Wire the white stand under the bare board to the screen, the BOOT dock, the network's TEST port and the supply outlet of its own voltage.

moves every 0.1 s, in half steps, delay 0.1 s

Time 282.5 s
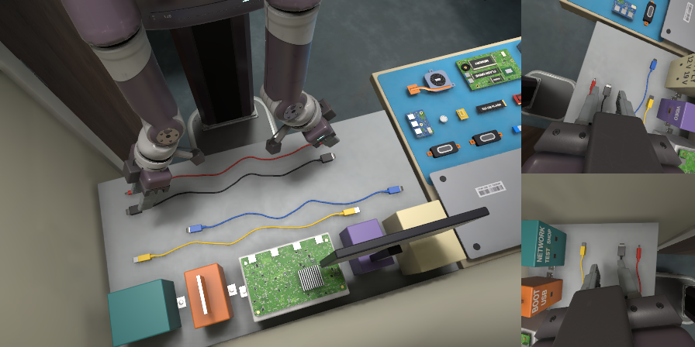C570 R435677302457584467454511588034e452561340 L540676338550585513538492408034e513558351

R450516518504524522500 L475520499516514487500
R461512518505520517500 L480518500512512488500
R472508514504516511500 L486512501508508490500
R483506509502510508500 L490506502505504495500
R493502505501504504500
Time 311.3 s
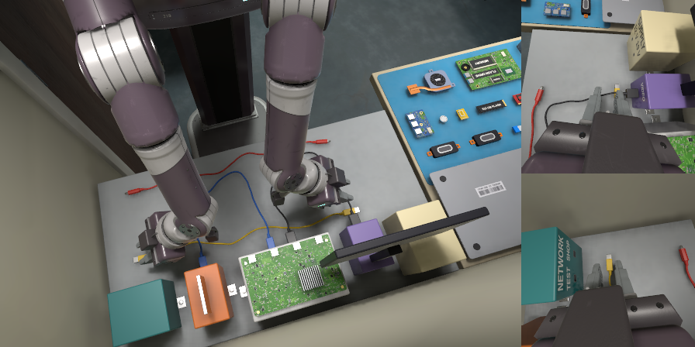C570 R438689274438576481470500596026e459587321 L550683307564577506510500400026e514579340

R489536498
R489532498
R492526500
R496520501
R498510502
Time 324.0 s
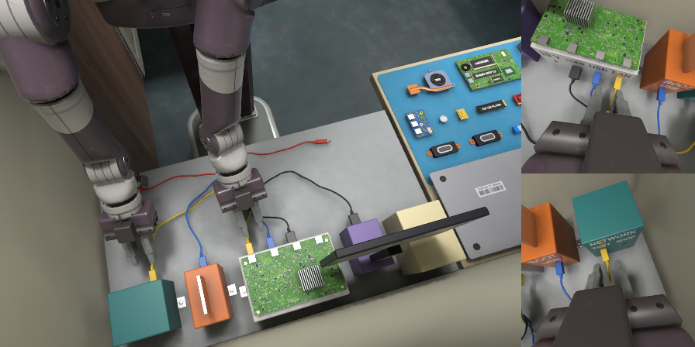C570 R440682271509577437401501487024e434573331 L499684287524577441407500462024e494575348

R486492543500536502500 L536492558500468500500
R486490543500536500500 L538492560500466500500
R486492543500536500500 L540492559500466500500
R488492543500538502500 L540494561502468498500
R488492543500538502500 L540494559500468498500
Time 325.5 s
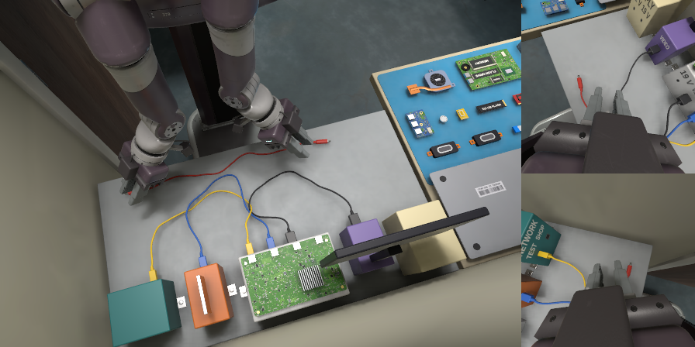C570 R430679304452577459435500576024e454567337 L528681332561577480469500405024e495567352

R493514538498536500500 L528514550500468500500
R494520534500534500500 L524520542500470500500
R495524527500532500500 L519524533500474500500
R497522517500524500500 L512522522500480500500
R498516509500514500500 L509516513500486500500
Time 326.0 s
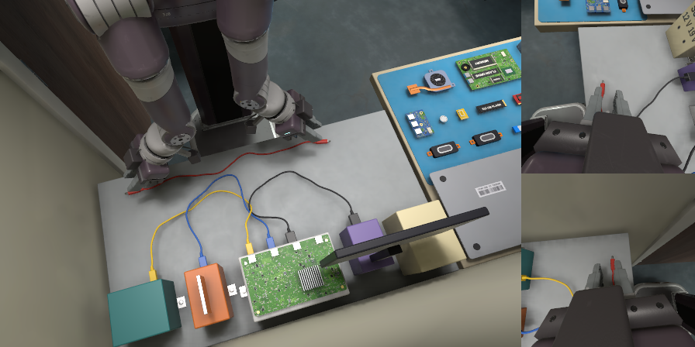C570 R427684313440577477464500593024e459572334 L536685345564577499498500400024e499572350

R499506504500506500500
R499500504
hold
hold
hold
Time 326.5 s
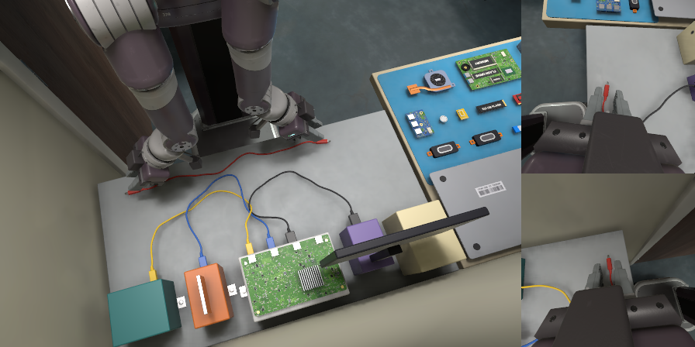C570 R427687315438577483473500596024e459574333 L537688347564577504507500400024e500574349

hold
L500500500
hold
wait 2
R496508501 L504508501
R492520500 L509520502500498500500
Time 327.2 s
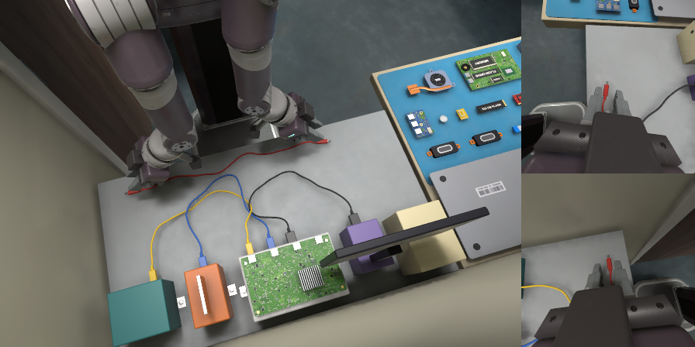C570 R427687315438577483473500596024e459574333 L537688346564577504506500400024e500574349

R487534496500502500500 L513534504
R487544496 L515542503500498498500
R489542498 L513540504
R492530500 L507532503
R496518501 L503520504
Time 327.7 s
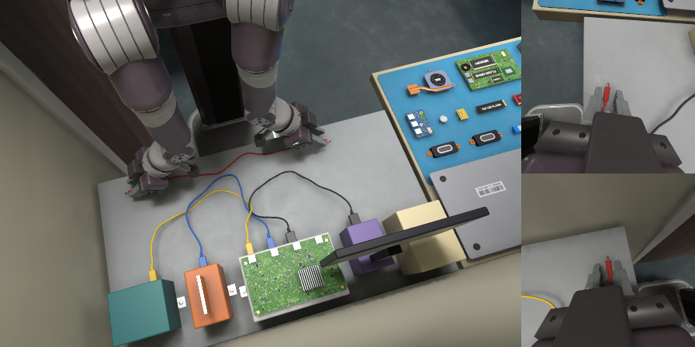C570 R424697314438577484474500597024e457584331 L541698347565576505508500400024e502584347

R498510502 L500510502500500502500
R500504502 L500504502
hold
hold
R500498502500500500476 L500498500500500500476
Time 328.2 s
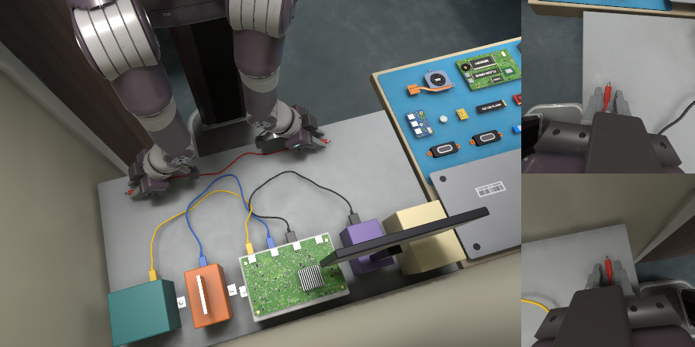C570 R423699314438577483474500597024e456587331 L541701347564577506508500400024e503587347

hold
L500498502
hold
R500496502
R500490502 L500490502
R499480504 L499480504
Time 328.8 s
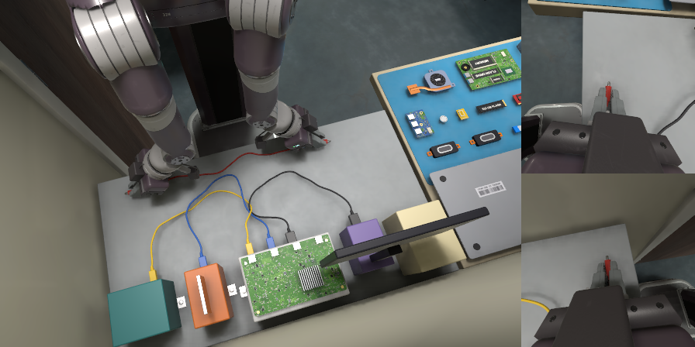C570 R423699314438577483474500597010e456587331 L541700347564577506508501400010e503587347

R498462511500498500500 L495462507
R499448516500496500500 L490448510500504500500
R503444518500488500500 L487446509500510500500
R511448514500480502500 L493450503500516498500
R525464505500474502500e511468535 L503464495500524498500
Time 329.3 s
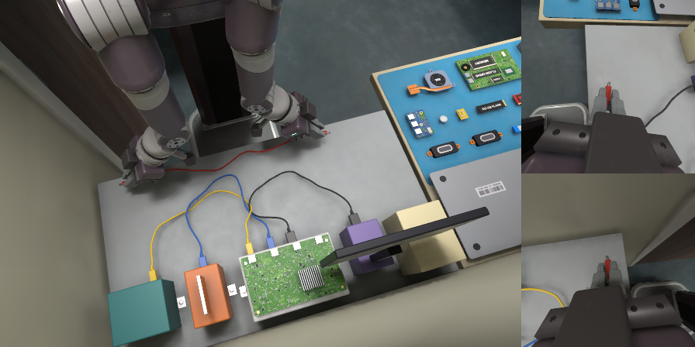C570 R424687316440577479467500594010e456576333 L538689348564577502503500400010e501576349

R538476497500468500500 L512476488500530500500
R551484492500464500500 L519484484500530500500
R564488494500464500500 L525488483500532500500
R574490494500464500500 L529490482500532500500e537492511
R580492495500464500500 L531492482500532500500e543494512
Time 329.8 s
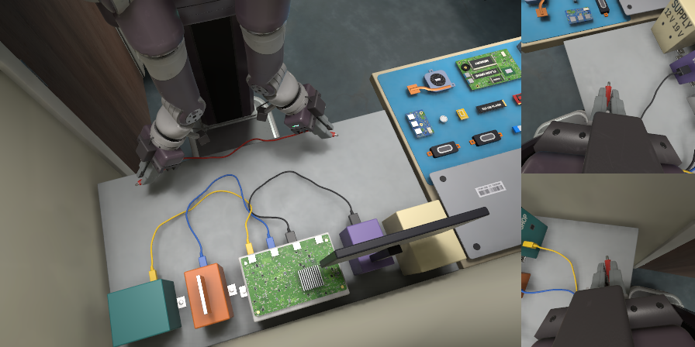C570 R437682315449577461439500580010e463570342 L543684344562577484475501403010e504570352

R584492494500464500500 L533492481498530500500
R592492492500464498500 L535492481498530500500
R598496493500464498500 L539494480500532500500
R602496492500462500500 L542496477500532498500
R608496489500464500500 L544496475498532500500
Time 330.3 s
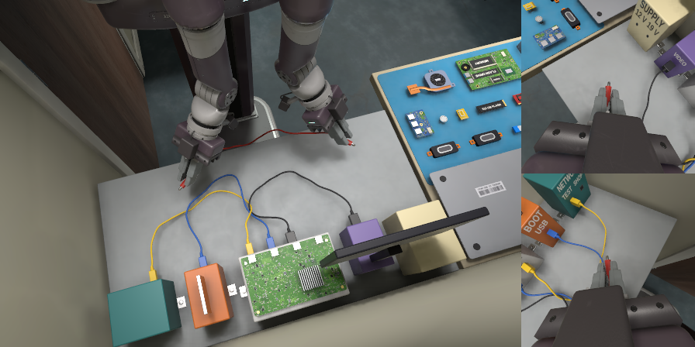C570 R462681313465576446416500554010e474569351 L553682338554577467447500415010e518568354

R608498489500464498500 L544496475498530500500
R608498487502464498500 L546496473500530500500
R609498483502464498500 L549496468500532500500
R608500479500464498500 L552498465500532500500
R605502474500464498500 L554500461498530500500
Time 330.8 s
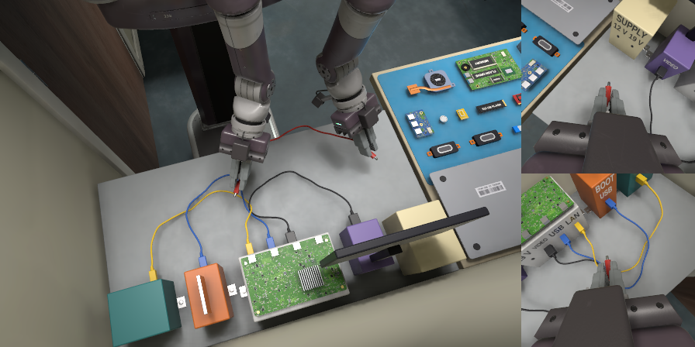C570 R492680310484577438403499524010e484570356 L567682330542577452425500434010e539568358

R595504465500464498500 L553502457498530500500
R586506459500464498500 L554504453500532500500
R569506454500464498500 L550504452500530500500
R550506452500466500500 L542504453500528500500
R529506462500476500500 L528504464500520500500
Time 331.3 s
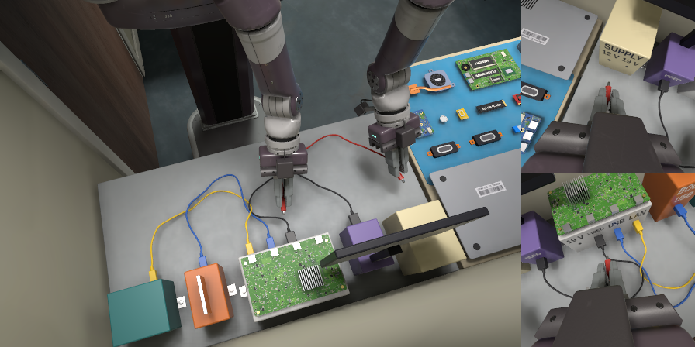C570 R516682299505576436400499491010e488575354 L582684318527577442409500458010e557570362

R513504475500486498500 L516502477500512500500
R504500487500492498500 L506498491
hold
hold
L498498500500502500500
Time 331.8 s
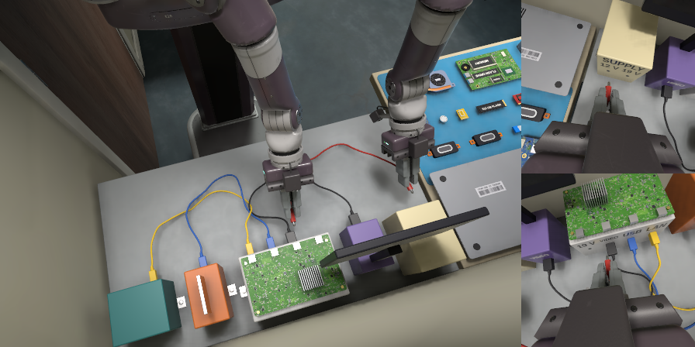C570 R519683295512577437402500481010e486578350 L586684313522577440406500465010e561572363

hold
R498498500
hold
hold
R496498501 L494496503
L493496503
